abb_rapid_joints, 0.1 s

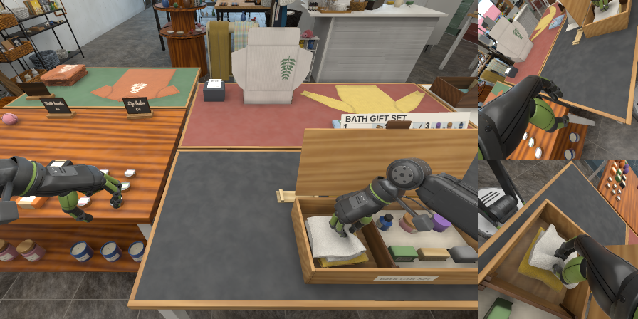R joints 42 61 -50 98 89 -78 -63, 414 -303 82, 1 -23 -97, 0 97 -23, 4, tips 15 43 122, 23 62 125, 6 62 124, -10 43 56, -22 42 51. L joints 45 89 -44 123 98 -54 -13, 385 304 227, 0 -1 -100, -71 70 -1, 41, tips 15 -19 124, 24 -75 126, 7 -74 125, -10 -40 66, -21 -39 60. Torso joints 463. Base. Head 0 43. Camera 105 0 638, 73 0 -68, 0 -100 0
T_ROB_R: MoveAbsJ [42.3,60.8,-49.8,98.3,89.4,-77.8,-62.8], vmax, fine, tool0;
T_ROB_R: g_MoveTo 4.3;
T_ROB_R: Set_thumb [15.1,43.2,121.6];
T_ROB_R: Set_index [23.2,62.5,124.8];
T_ROB_R: Set_middle [6.4,62.5,124.5];
T_ROB_R: Set_ring [-9.7,43.5,55.6];
T_ROB_R: Set_little [-21.8,41.7,50.8];
T_ROB_L: MoveAbsJ [44.6,88.8,-43.9,123.2,97.5,-54.3,-12.9], vmax, fine, tool0;
T_ROB_L: g_MoveTo 40.6;
T_ROB_L: Set_thumb [15.1,-18.8,124.2];
T_ROB_L: Set_index [23.5,-74.6,125.6];
T_ROB_L: Set_middle [6.5,-74.3,125.4];
T_ROB_L: Set_ring [-9.9,-40.2,65.8];
T_ROB_L: Set_little [-21.1,-39.0,59.6];
Set_torso [463.3];
Set_base [0.0,0.0,0.0];
Set_head [0.0,42.9];

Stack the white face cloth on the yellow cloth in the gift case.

T_ROB_R: MoveAbsJ [40.9,62.0,-50.1,97.9,88.3,-76.6,-64.4], vmax, fine, tool0;
T_ROB_R: g_MoveTo 0.0;
T_ROB_R: Set_thumb [19.1,70.2,107.6];
T_ROB_R: Set_index [20.9,46.8,118.7];
T_ROB_R: Set_middle [5.5,46.5,117.5];
T_ROB_R: Set_ring [-9.8,43.1,55.7];
T_ROB_R: Set_little [-21.4,41.7,50.8];
T_ROB_L: g_MoveTo 40.5;
T_ROB_L: Set_thumb [15.2,-18.9,124.2];
T_ROB_L: Set_middle [6.6,-74.5,125.4];
T_ROB_L: Set_ring [-9.9,-40.3,65.5];
T_ROB_L: Set_little [-20.8,-38.9,59.6];
